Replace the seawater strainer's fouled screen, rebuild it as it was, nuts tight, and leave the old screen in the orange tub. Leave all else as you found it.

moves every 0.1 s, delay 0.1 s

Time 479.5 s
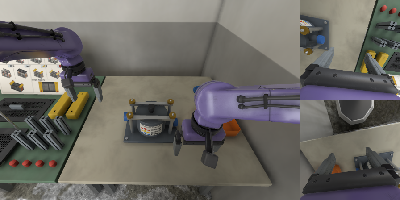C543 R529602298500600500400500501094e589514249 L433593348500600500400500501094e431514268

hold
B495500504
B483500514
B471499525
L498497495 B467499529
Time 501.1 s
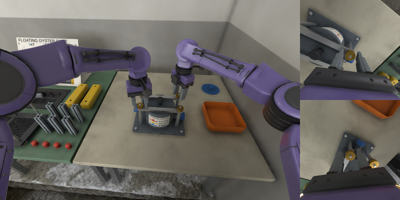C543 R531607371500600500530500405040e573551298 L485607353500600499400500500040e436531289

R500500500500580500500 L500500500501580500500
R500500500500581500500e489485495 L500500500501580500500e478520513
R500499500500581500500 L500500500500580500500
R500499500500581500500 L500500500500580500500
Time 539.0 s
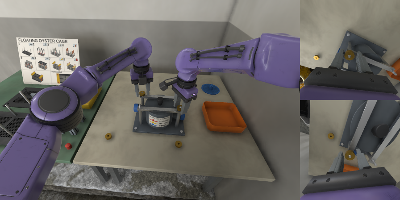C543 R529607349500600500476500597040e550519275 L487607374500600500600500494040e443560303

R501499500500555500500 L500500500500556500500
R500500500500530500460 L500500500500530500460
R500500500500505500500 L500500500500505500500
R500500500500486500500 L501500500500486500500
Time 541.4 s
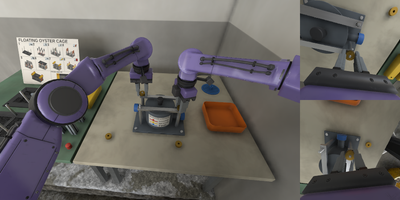C543 R529607349500600501547501412027e587542289 L487607374500600500402500481027e449550299

R500500500500419500500 L501500501500419500500
R500500500500419500500 L501500501500419500500e506498498
R500500500500419500500e508526508 L501500501500419500500
R500500500500424499500 L500500501500423500500
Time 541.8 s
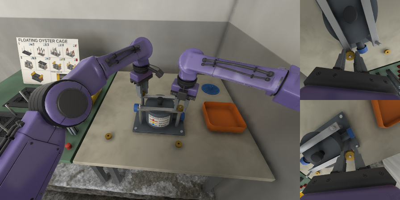C543 R529607349500600500598500482027e590550291 L487607374500600500453500412027e452549298

R500500500500444500500 L500500501500444500500
L500500501500468500500
hold
hold
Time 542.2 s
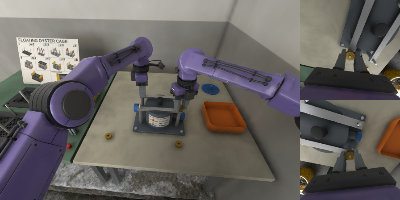C543 R529606349500600500592500540027e591554292 L487606374500600500511500401027e453549297

hold
hold
R500500500500507500513 L500500500500508500513
R500500500500518500500 L500500500500519500500
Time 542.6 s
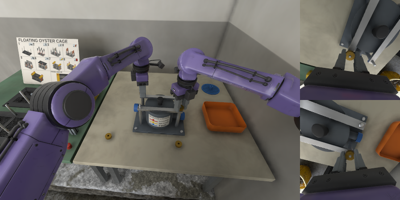C543 R529606349500600500591500541027e591554292 L487606374500600500513500401027e453549298

R500500500500537500500e497490498 L500500500500538500500
R500499500500554500500 L500500500500555500500
R500500500500567500500 L500500500500567500500
R500499500500573500500e492478494 L500500500500573500500
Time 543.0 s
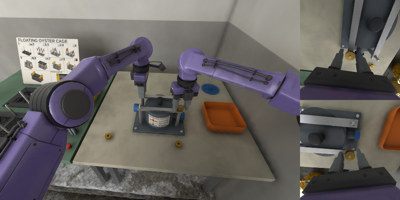C543 R529606349500600500600500501040e590550291 L487607374500600500471500404040e452549298

R500500500500575500500 L500499500500574499500
R500499500500575500500 L499499500500575499500
R500499500500575500500e489478493 L500500500500575500500
R500499500500575500500 L499500500501575500500
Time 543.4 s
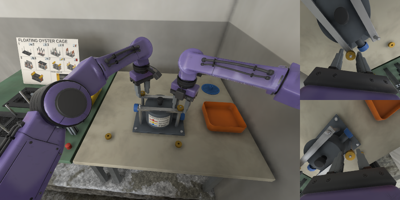C543 R529607349500600500568500427040e587542289 L487606374500600500410500456040e450550299

R500500500500575500500 L500500500501575500500e491505504
R500500500500575500500 L500500500500575500500
R500500500500575500500 L500500499500575500500
R500499500500575500500e481478491 L500500500500575500500
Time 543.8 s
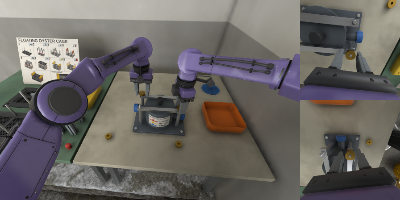C543 R529607349500600500492500400040e581535286 L487607374500600500407500537040e447552300

R500499500500575500500 L500499500501575500500
R500499500500575500500 L500500500501575500500
R500500500500575500500 L500500500500575500500
R500499500500575500500e475482489 L500500499500575500500e494509504
